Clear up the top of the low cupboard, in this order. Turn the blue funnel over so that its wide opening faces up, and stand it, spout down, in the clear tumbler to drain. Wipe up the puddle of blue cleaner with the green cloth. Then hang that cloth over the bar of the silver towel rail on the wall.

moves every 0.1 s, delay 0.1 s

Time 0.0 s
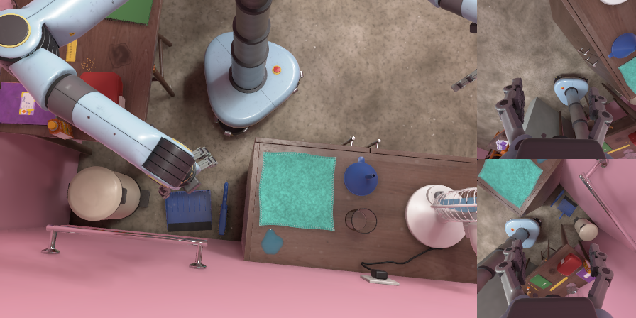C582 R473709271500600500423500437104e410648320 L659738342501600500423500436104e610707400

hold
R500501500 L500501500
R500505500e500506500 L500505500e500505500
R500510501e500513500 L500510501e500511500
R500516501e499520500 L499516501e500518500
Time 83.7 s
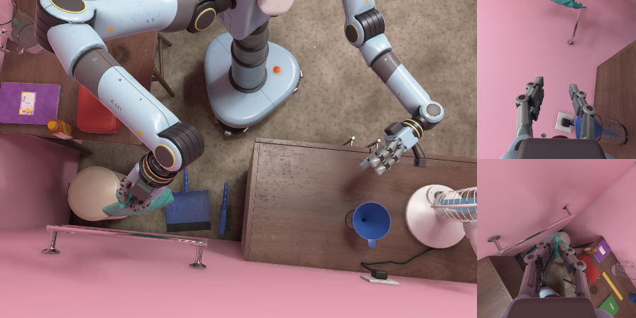C582 R442691257443574463425471559004e422659336 L590747280423494437480597515047e595759386

R484449491489501501500 L490499497499502496500
R488461494492501501500 L494500498499501497500
R492474497495501501500 L497500499
R497489499
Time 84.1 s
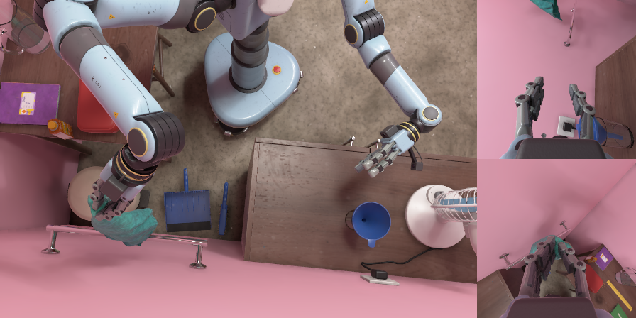C582 R436673254442568456426478563004e425653341 L586747279421497438486598513047e594757384

R499496500 L499499500
R500500501499500500500
hold
hold
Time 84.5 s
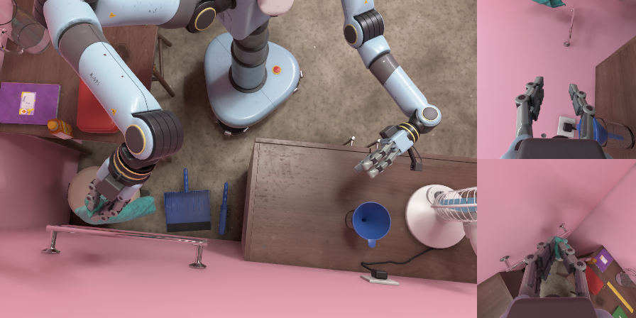C582 R436671254441567455426478564004e425652342 L586747278421497438486598513047e594757384

R500499500
hold
R500500497500501500500
R499502492500502500500
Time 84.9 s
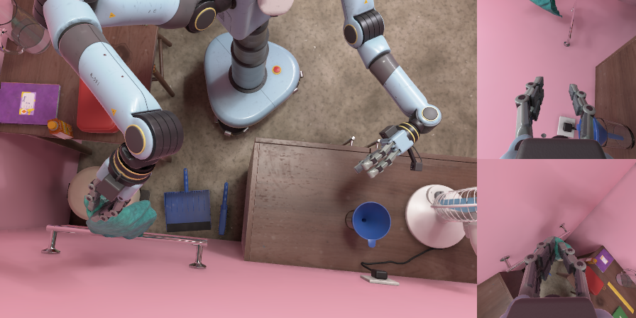C582 R436671253441567455426478564004e425652342 L586747278421497438486598513047e594757384

R498504482500504500500
R497507472499507500500
R497508465499508500500
R497509463499508500500
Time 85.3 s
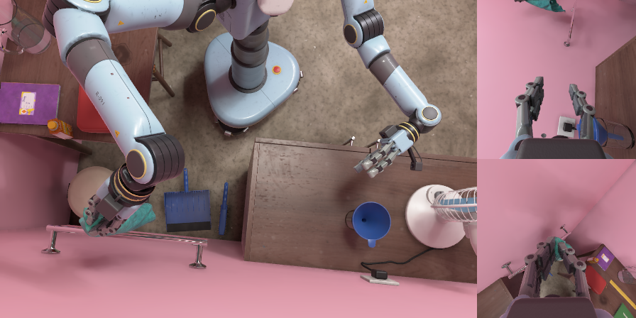C582 R435673245438567459431478569004e431651337 L586747278421497438486598513047e594757384

R497509465499508500500
R497511468499507500500
R498517475500505500500
R499524486501503500500
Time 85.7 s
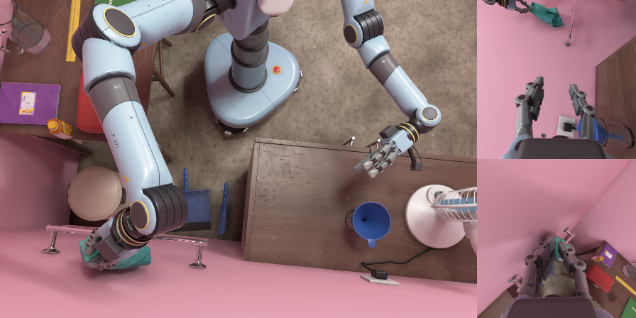C582 R434678231434568466439478576004e444652325 L586747278421497438486598513047e594757384

R499530495501501499500
R499533500502500498500
R499535501503500498500
R500535501503500498500 L500500500
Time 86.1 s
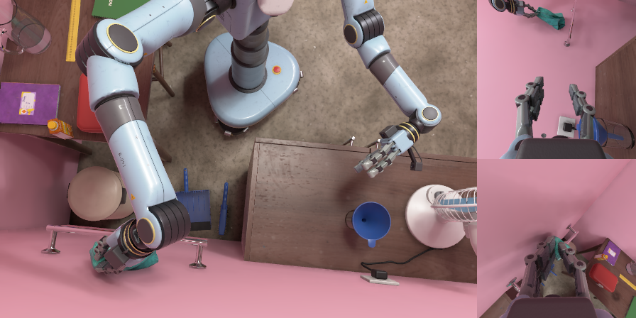C582 R433690228435569469439477576004e444656320 L586747278421497438486598513047e594757384

R500535501503500499500
R499534501503500499500
R499534501503500499500
R500534502502499498500
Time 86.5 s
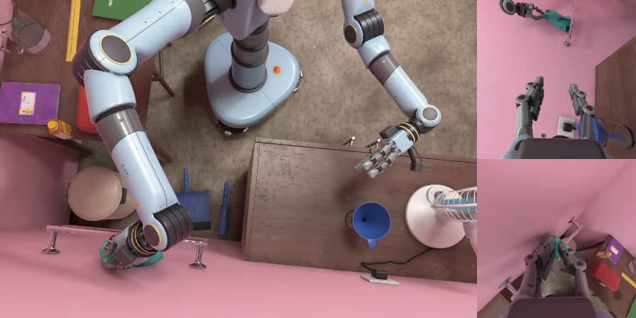C582 R433704228436571472439475575004e440661318 L586747278421497438486598513047e594757384

R500534503502497498500
R499534503502496499500
R499534503503496499500
R500535503503496499500
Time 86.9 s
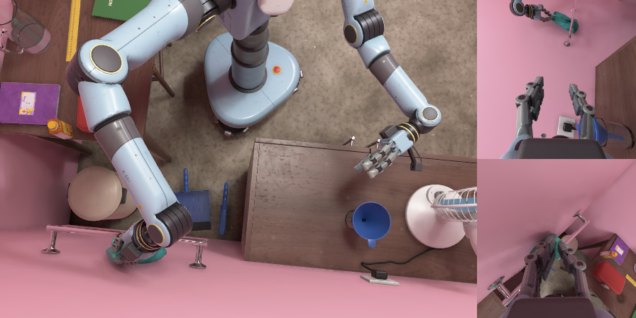C582 R433718229438573471435474572004e435667316 L586747278421497438486598513047e594757384

R500534503503496499500
R500534503502496499500
R500533502502496498500
R500533503502496498500
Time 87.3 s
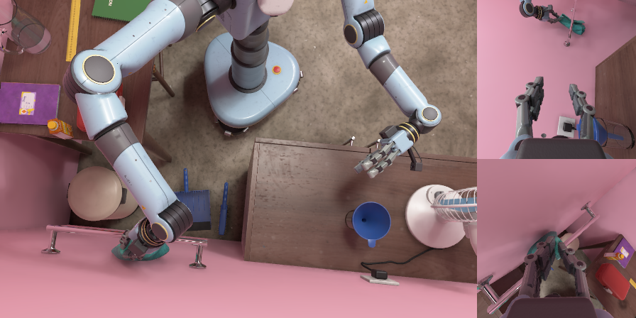C582 R433733230441575470431472567004e430674315 L586747278421497438486598513047e594757384

R500527502502497499500
R500519502502498500500
R500509501501499500500
hold
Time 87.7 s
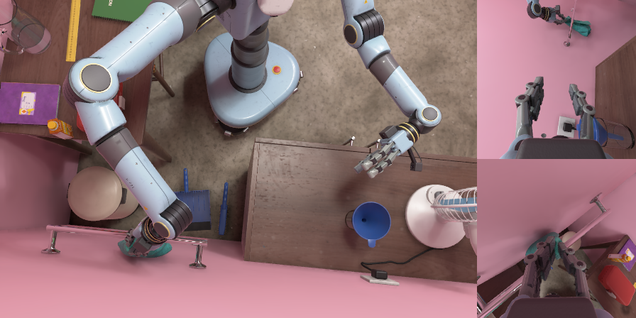C582 R434743230443576470429471564004e427679313 L586747278421497438486598513047e594757384

R500500501
hold
hold
hold
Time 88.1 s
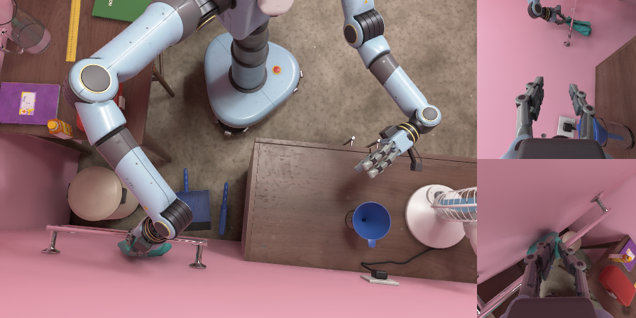C582 R434743230443577470428472564004e427680313 L586747278421497438486598513047e594757384

hold
R499498501500499500500
hold
hold
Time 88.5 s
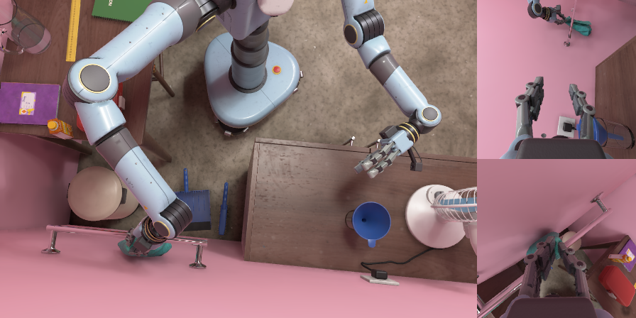C582 R433743230443577470428472563004e426680313 L586747278421497438486598513047e594757384

hold
hold
hold
hold
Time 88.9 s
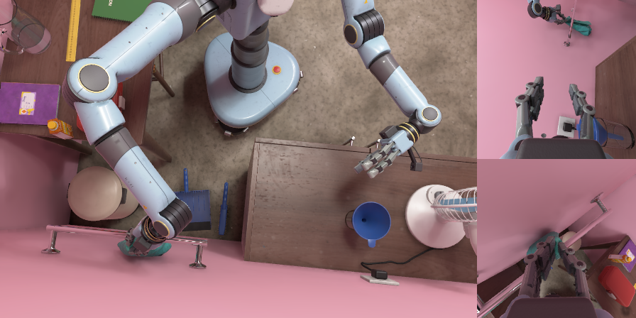C582 R433743230443577470428472563004e426680314 L586747278421497438486598513047e594757384

hold
hold
hold
R501500505500500501500
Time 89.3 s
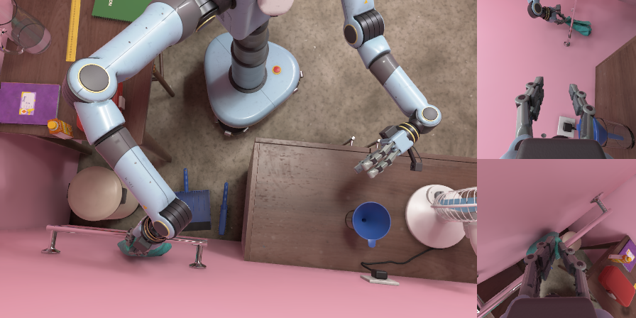C582 R433743230443577470428472563004e426680314 L586747278421497438486598513047e594757384

R501501511500499503500
R502504520500498506500
R503507526500497509500
R504513527500498510500
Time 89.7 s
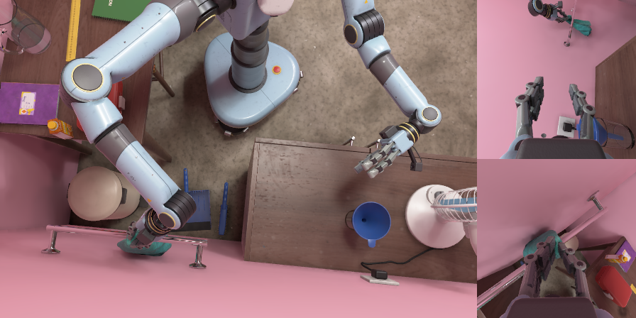C582 R434744236440573468428468562004e423683315 L586747278421497438486598513047e594756384

R503518525500500509500
R502523522500501509500
R501526519498501508500
R501529514496500507500
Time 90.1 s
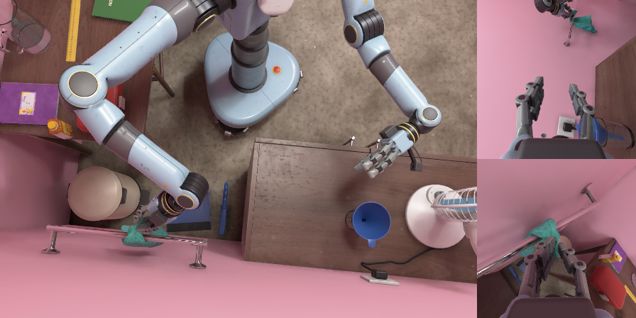C582 R436752245431564467433460562004e418691315 L586747278421497438486598513047e594757384

R500531508493498505500
R500532504492496505500
R500532501490495504500
R500530498488493503500
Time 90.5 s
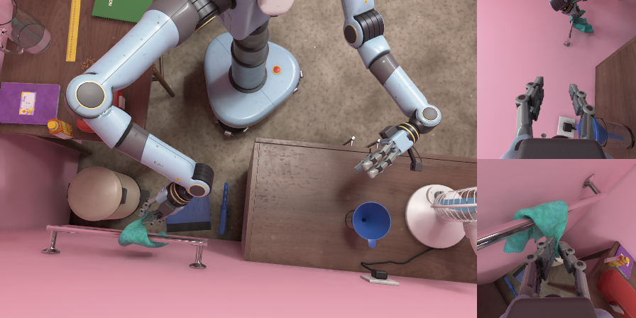C582 R436764247427555458434461564004e419697313 L586747278421497438486598513047e594757384

R499529495486492500500
R498529493485491499500
R498526492485491498500
R500520493488492499500
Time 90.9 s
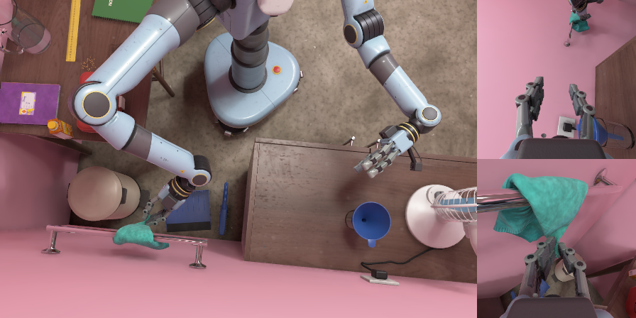C582 R435776245432543441428472563004e419703311 L586747278421497438486598513047e594757384

R501513496492494498500
R501506498496497499500
hold
hold
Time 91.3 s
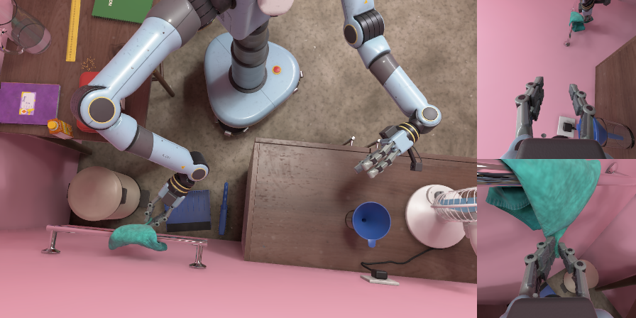C582 R435781243437538432423480560004e420705310 L586747278421497438486598513047e594757384

hold
hold
hold
hold
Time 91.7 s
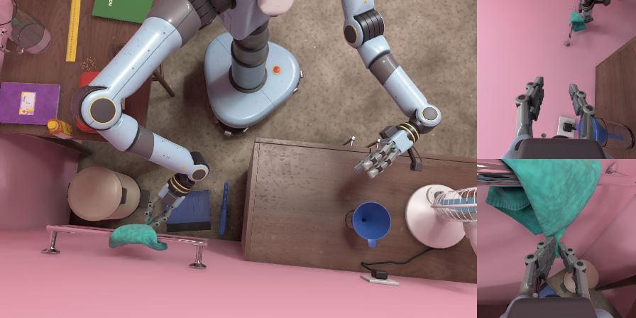C582 R435781243437538432423480561004e421705310 L586747278421497438486598513047e594757384

R500498500
R500496499
R499493498
R499491498
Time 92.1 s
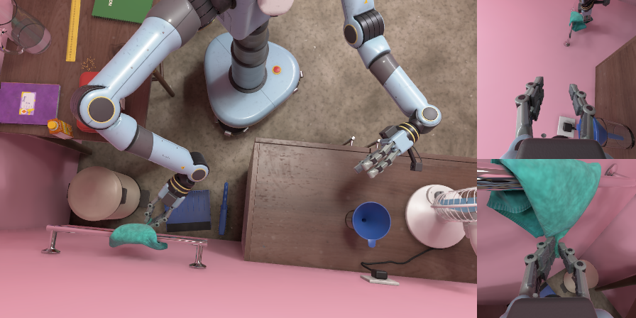C582 R435780243437538432423480561004e420705310 L586747278421497438486598513047e594757384

R499491498
R500493499
hold
hold
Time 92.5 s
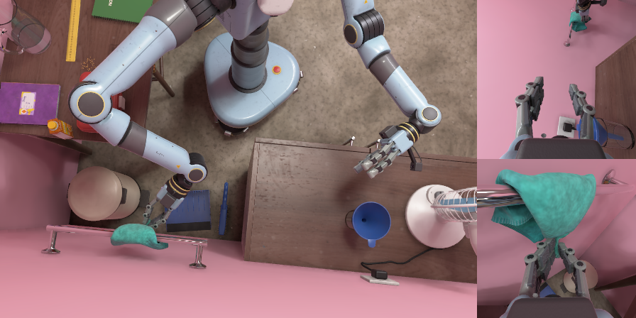C582 R435777242437538433423480561004e413713315 L586747278421497438486598513047e594756384

hold
hold
hold
hold
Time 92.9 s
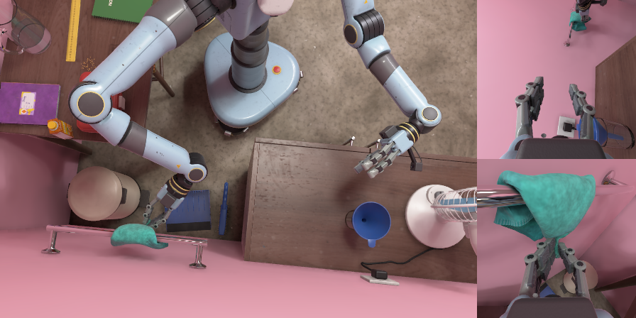C582 R435777242437538432423480561004e413713315 L586747278421497438486598513047e594757384

R499502500500499500500e486534516
R500506501e482560526
R499513502
R500516502498499500500
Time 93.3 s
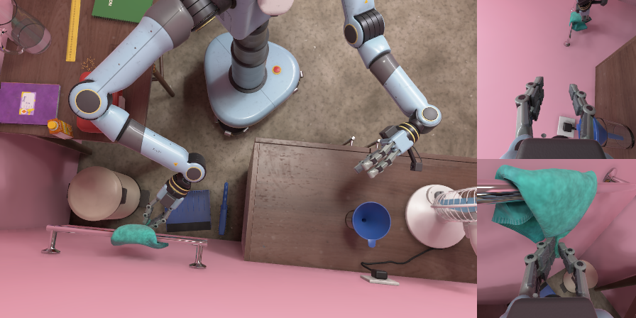C582 R435778242437539433423480560004e409725321 L586747278421497438486598513047e594756384

R501515502
R501512502
R500506501
hold
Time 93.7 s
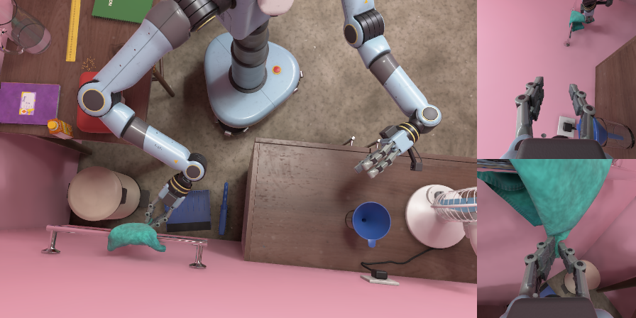C582 R435784243438538432422481560004e408740327 L586747278421497438486598513047e594756384

hold
R500500501
hold
hold
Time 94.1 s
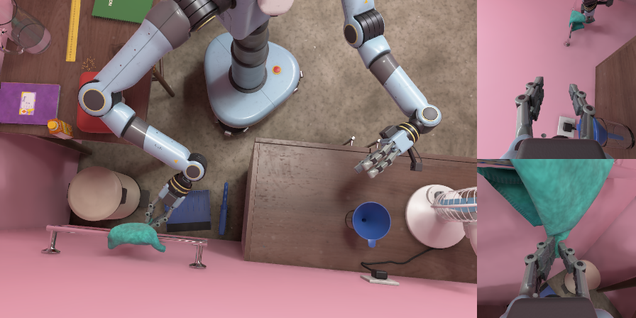C582 R435784243438538432422480560004e408741327 L586747278421497438486598513047e594756384

hold
hold
R500498500
R500496499
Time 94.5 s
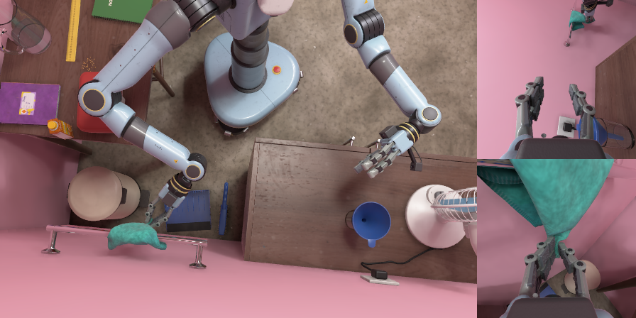C582 R435784243438538432422480560004e408741327 L586747278421497438486598513047e594756384

R500494499
R500492499
R500492499
R500493499
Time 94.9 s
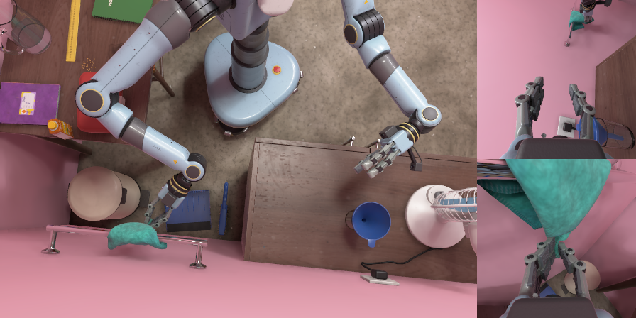C582 R435782242438537431422480560004e408737326 L586747278421497438486598513047e594756384

hold
hold
hold
hold
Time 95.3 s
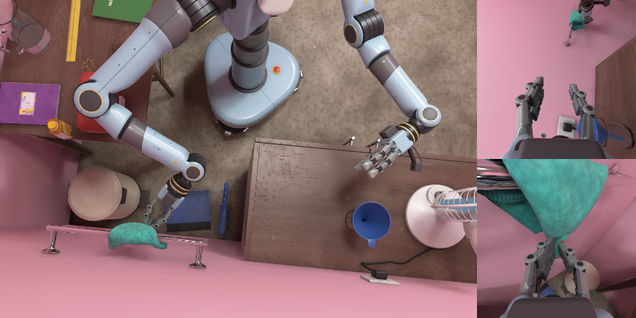C582 R435781242438538432422480560004e408734324 L586747278421497438486598513047e594756384

R500500500500500500534
hold
hold
hold
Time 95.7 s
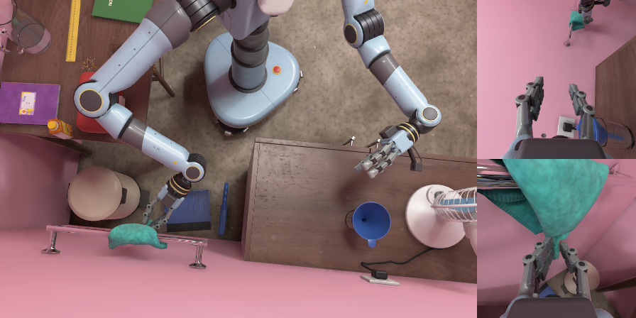C582 R435781242438538432422480560019e408735325 L586747278421497438486598513047e594756384

hold
hold
hold
hold
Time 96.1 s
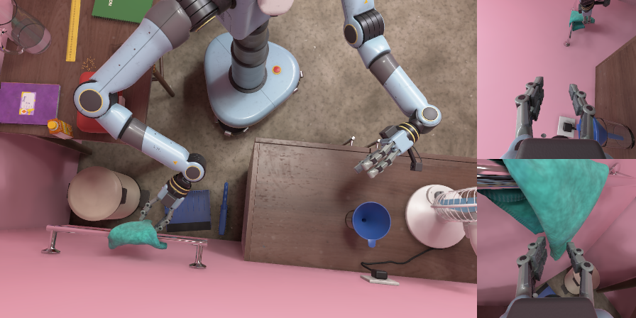C582 R435781242438538432422480560038e408735325 L586747278421497438486598513047e594756384

hold
hold
R502498503499500501500
R505496506498499502500
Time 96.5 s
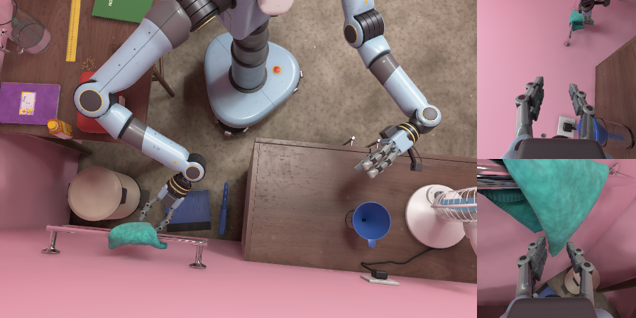C582 R435781242438538432422480560038e408735325 L586747278421497438486598513047e594756384

R509494510497499503500
R512492514495499504500
R513493520493498506500
R511494526491498508500
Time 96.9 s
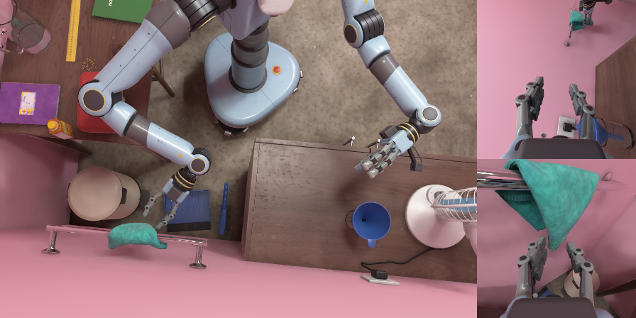C582 R439778246437531429423480560038e408741327 L586747278421497438486598513047e594756384

R508497534489497510500
R506499539488497512500
R503500534490498510500
R502500524492499507500
